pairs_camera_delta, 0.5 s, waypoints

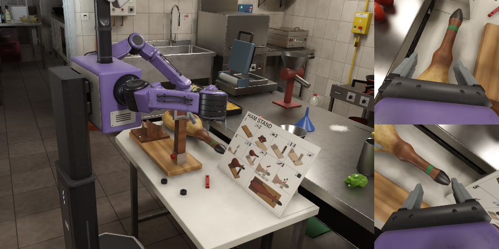R 138 17 1562, 19 67 72, 95 5 -30, 71. L 75 -31 1777, 46 88 -12, -76 32 -57, 91. Base. Camera 774, 4 -92 -38

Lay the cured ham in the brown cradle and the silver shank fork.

R: position x=-5 y=+51 z=+63 rotation rx=-8.5 ry=-23.0 rz=-39.2 | L: position x=-6 y=+29 z=+4 rotation rx=+17.7 ry=+1.6 rz=+23.9 | base forward=+0 left=+0 turn_left=+0.0
